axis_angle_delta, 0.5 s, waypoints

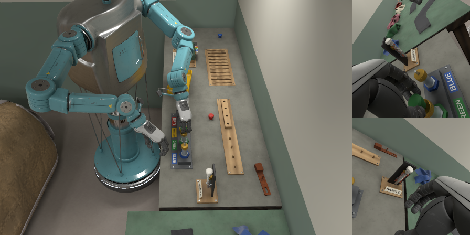R 509 -360 202, 0 0 -100, 100 0 0, 42, tips 15 18 124, 24 75 126, 7 76 125. L 514 -148 125, 0 1 -100, -79 61 1, 19, tips 15 -28 124, 25 -61 126, 6 -63 125. Base. Camera 967 -984 1139, -36 61 -71, 87 50 -1

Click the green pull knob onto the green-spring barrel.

right position: 0.0 0.0 0.0; gripper: 4.2; thumb: 0.0 0.0 0.0; middle: 0.0 0.0 0.0
left position: 0.1 0.4 -0.1; rotation: -0.98 0.21 -0.03 2.2; gripper: 0.4; thumb: 0.5 -3.1 -1.2; index: -0.4 1.9 -0.8; middle: 0.0 1.2 -0.5
base: 0.0 0.0 0.0
